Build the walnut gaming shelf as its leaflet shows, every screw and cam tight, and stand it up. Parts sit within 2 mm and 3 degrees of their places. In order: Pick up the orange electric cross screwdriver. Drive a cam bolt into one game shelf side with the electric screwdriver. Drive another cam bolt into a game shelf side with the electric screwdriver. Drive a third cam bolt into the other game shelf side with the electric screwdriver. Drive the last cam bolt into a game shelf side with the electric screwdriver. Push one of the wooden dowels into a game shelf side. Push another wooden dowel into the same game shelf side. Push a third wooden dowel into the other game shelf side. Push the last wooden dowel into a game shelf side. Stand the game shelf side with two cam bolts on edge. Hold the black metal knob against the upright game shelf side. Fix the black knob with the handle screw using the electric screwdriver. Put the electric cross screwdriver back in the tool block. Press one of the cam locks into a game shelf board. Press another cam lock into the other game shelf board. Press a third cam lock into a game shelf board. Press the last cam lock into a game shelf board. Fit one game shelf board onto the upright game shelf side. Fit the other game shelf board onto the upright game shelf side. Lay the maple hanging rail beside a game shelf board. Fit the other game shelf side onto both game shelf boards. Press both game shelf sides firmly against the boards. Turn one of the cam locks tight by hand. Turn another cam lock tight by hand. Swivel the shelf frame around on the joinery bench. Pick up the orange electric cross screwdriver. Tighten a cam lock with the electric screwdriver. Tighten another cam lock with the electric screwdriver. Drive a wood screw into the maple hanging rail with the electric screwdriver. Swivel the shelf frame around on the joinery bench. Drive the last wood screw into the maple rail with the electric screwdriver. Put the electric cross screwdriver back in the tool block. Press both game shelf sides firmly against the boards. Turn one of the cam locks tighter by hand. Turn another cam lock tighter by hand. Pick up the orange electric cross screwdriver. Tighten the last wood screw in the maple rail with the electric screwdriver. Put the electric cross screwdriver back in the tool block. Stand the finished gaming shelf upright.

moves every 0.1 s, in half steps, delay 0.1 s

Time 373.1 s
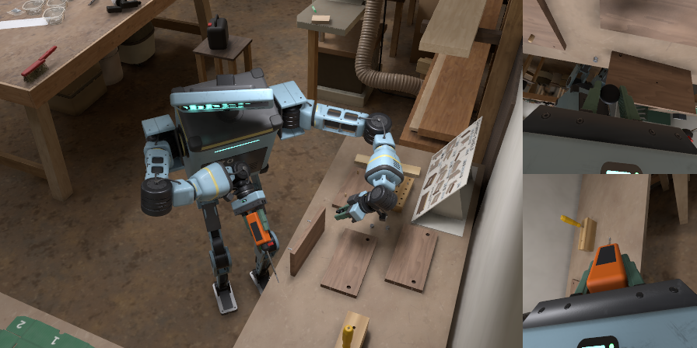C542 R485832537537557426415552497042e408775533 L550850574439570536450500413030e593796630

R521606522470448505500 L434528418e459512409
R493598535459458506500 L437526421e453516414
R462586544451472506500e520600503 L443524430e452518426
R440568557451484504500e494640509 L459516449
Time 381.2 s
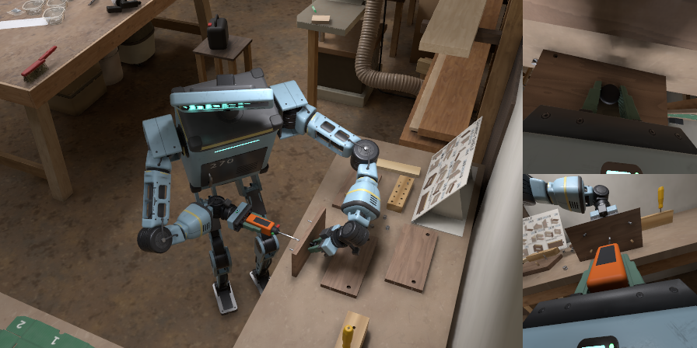C542 R485864581587501451451500413042e389843551 L528866556439571536449500414030e579804608

hold
hold
R500498502
R497498505
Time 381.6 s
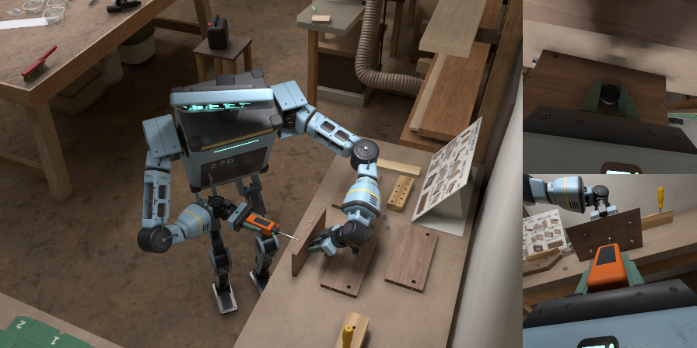C542 R485864581587501451451500413042e389843552 L528866556439571536449500414030e579804608

R497498505
hold
R502500500
R507500498
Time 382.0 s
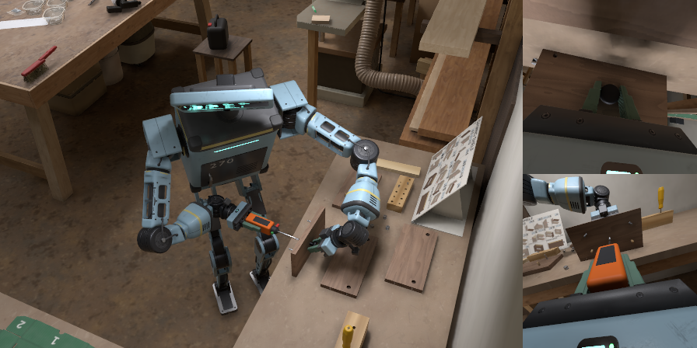C542 R485864581587501451451500413042e389843552 L528866556439571536449500414030e579804608

R507498498
R505498497
hold
hold
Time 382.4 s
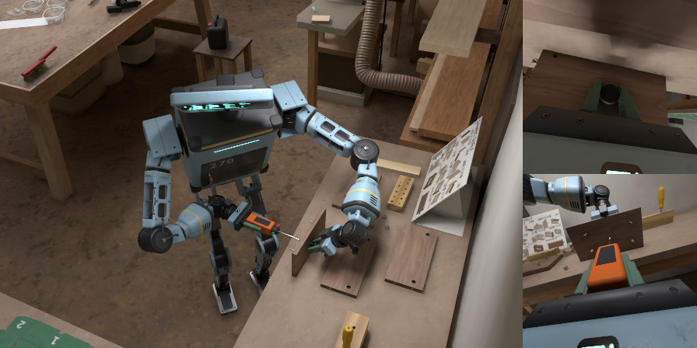C542 R486864581587501451451500413042e389843552 L528866556439571536449500414030e579804608

hold
R498498500
R494496500
R494498500
R496498499
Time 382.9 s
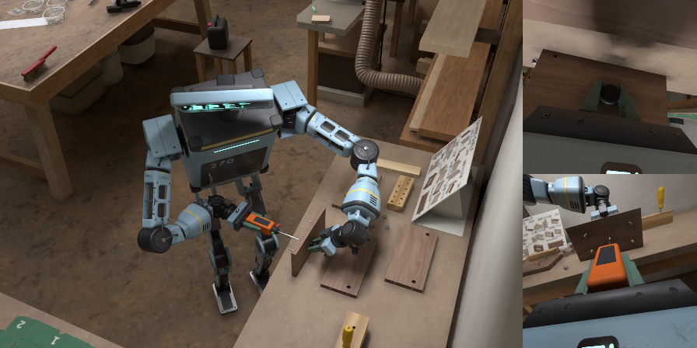C542 R485864581587501451451500413042e389843552 L528866556439571536449500414030e579804608

R500498498
R507498496
hold
R505498497
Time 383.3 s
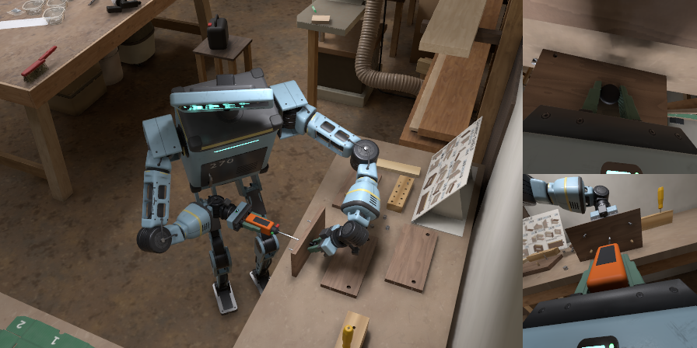C542 R485864581587501451451500413042e389843552 L528866556439571536449500414030e579804608

Re510496494
hold
hold
hold
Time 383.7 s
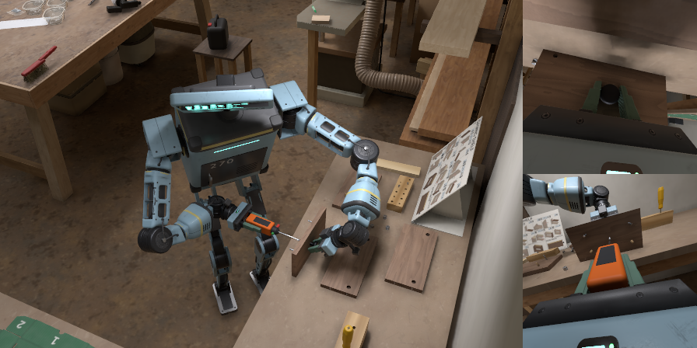C542 R485864581587501451451500413042e390843551 L528866556439571536449500414030e579804608

R500498502
R497500505
R497502505
hold
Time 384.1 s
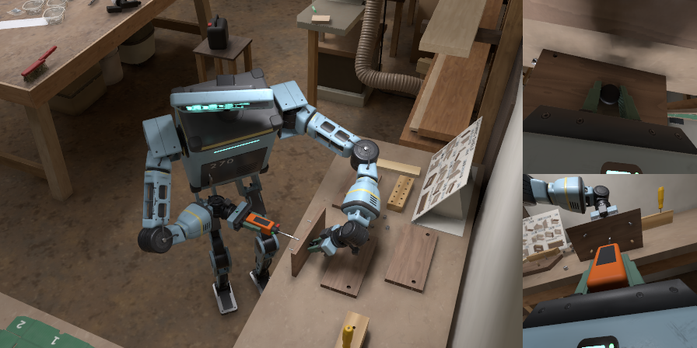C542 R485864581587501451451500413042e390843551 L528866556439571536449500414030e579804608

R502500499
R507500498
R507498498
R505498497
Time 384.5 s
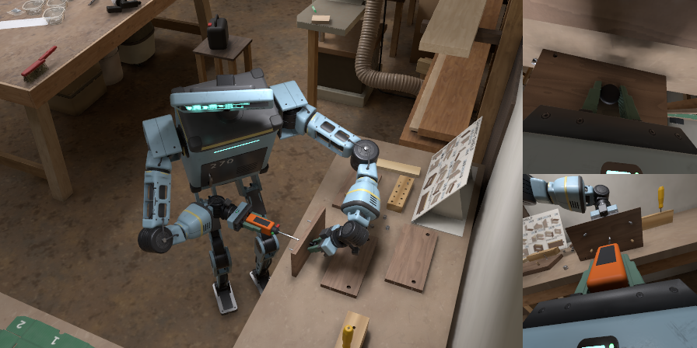C542 R485864581587501451451500413042e390843552 L528866556439571536449500414030e579804608

hold
hold
hold
R498498500
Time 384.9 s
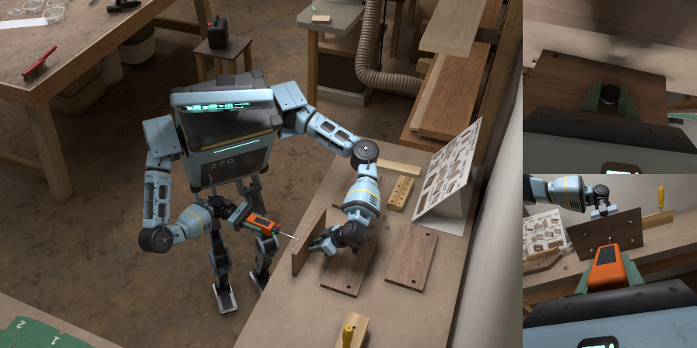C542 R486864581587501451451500413042e390843551 L528866556439571536449500414030e579804608

R494498500
R494498500
hold
R502498499
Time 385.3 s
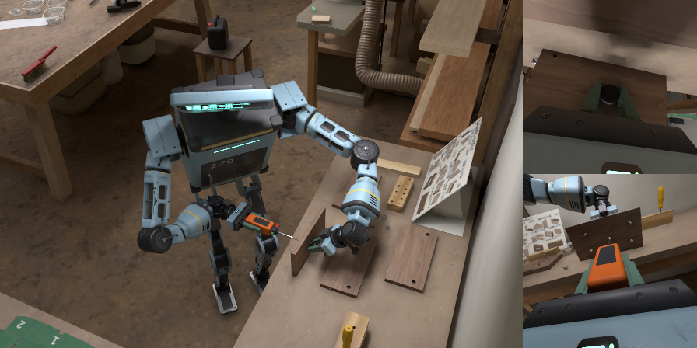C542 R485864581587501451451500413042e389843551 L528866556439571536449500414030e579804608

R507498496
R507498496
R505498497
hold
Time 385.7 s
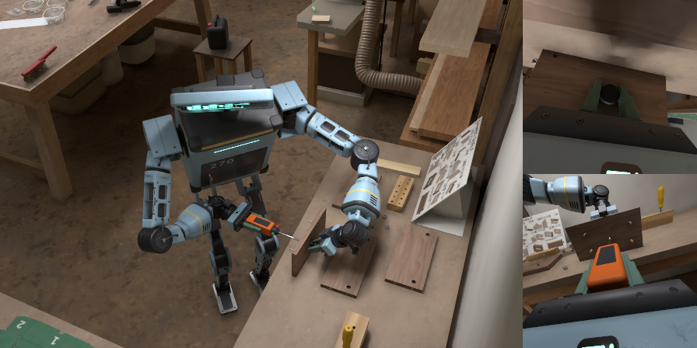C542 R485864581587501451451500413042e389843551 L528866556439571536449500414030e579804608

hold
hold
hold
hold
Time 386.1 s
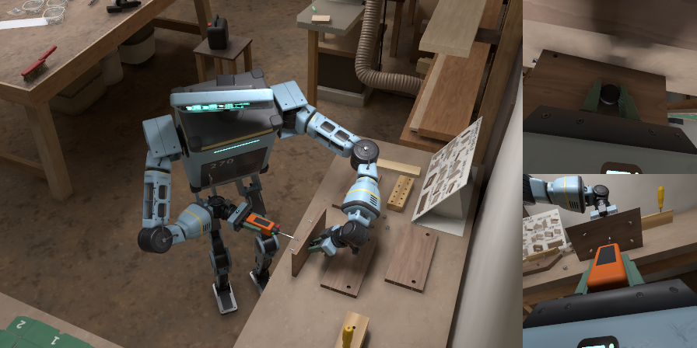C542 R485864581587501451451500413042e389843551 L528866556439571536449500414030e579804608

hold
R500498502
R497496503
R495496505
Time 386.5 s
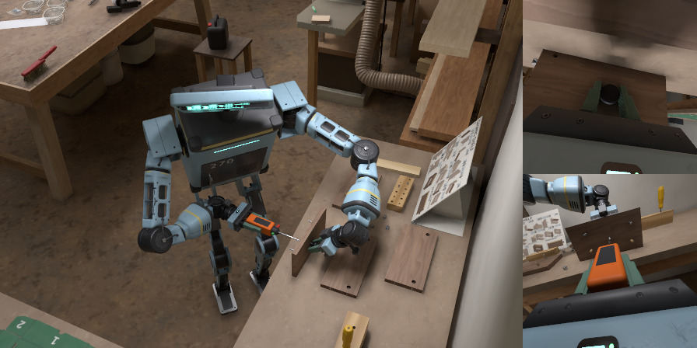C542 R485864581587501451451500413042e389843551 L528866556439571536449500414030e579804608

R497496503
R502498500
R507498498
R507498496
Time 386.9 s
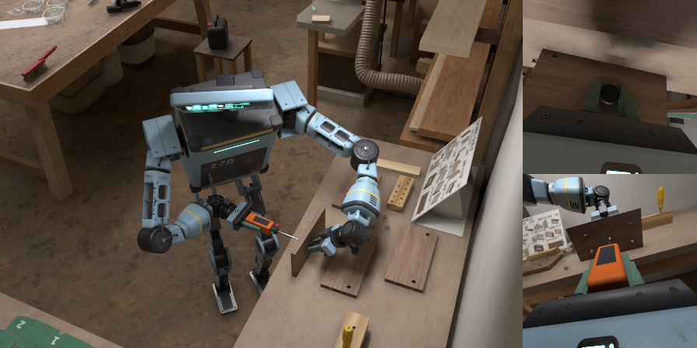C542 R485864581587501451451500413042e389843552 L528866556439571536449500414030e579804608

R505498497
R505500497
hold
R503498497
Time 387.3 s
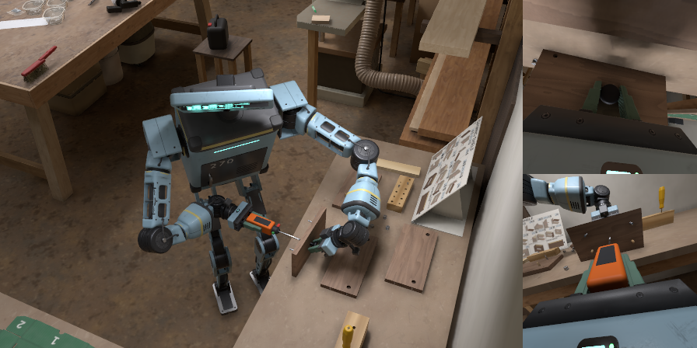C542 R486864581587501451451500413042e390843552 L528866556439571536449500414030e579804608

hold
hold
hold
hold
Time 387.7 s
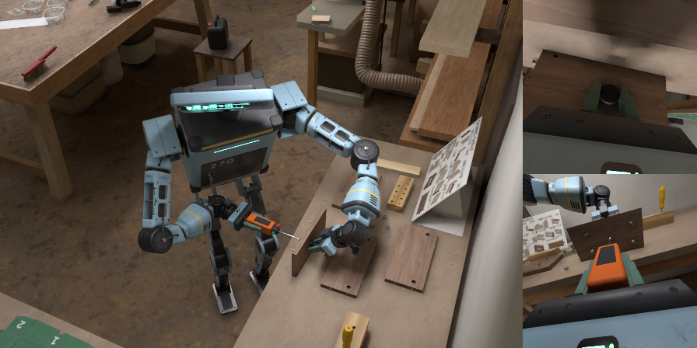C542 R486864581587501451451500413042e390843552 L528866556439571536449500414030e579804608

R500500498
R496500499
R491500502
R488500505
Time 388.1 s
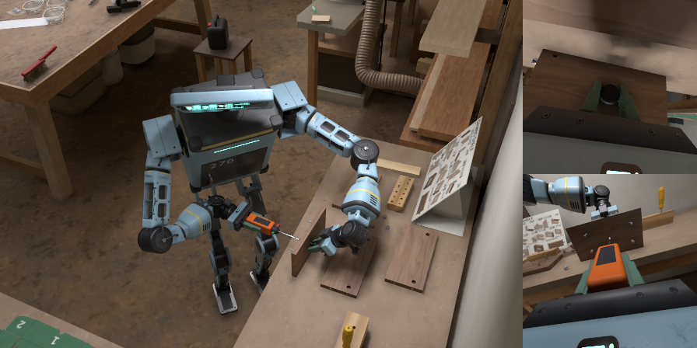C542 R485864581587501451451500413042e389843552 L528866556439571536449500414030e579804608

R488500505
R490498506
R493498504
R495500503
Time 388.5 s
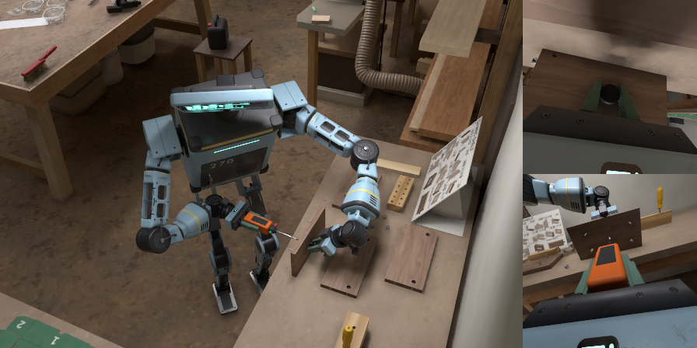C542 R483864582587501451451500413042e388844552 L528866556439571536449500414030e579804608

hold
hold
R500498500
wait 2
R504498499
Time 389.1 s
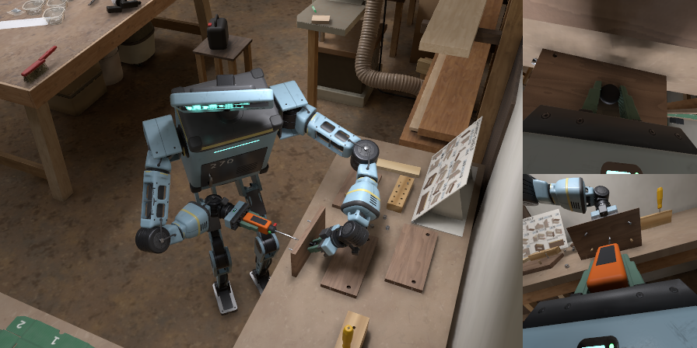C542 R482864583587501451451500413042e387844552 L528866556439571536449500414030e579804608

R506498500e511496497
R508496500
R508498500
R504500499
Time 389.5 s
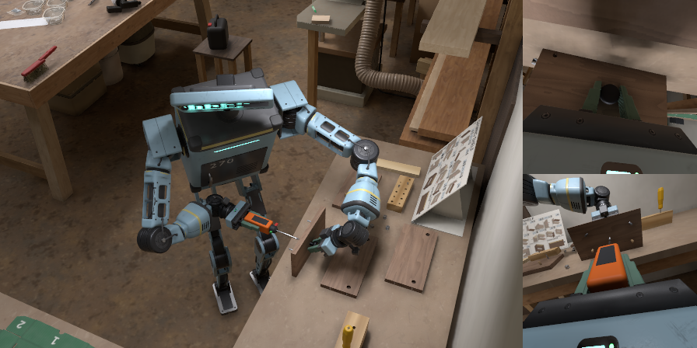C542 R484863582587501451451500413042e389843552 L528866556439571536449500414030e579804608

hold
R502498499
R505498497
R507498498
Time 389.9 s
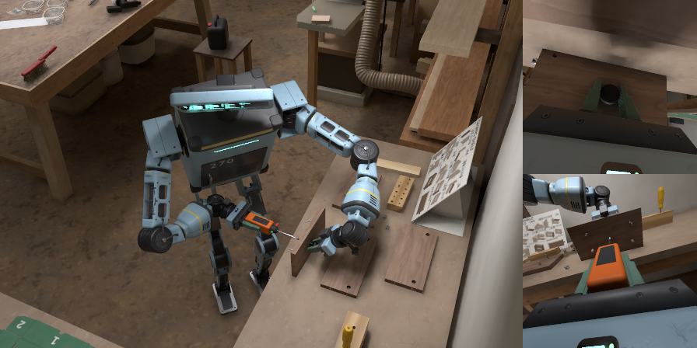C542 R485864582587501451451500413042e389843552 L528866556439571536449500414030e579804608

R507498496
R507498496
R507498496
R505500497
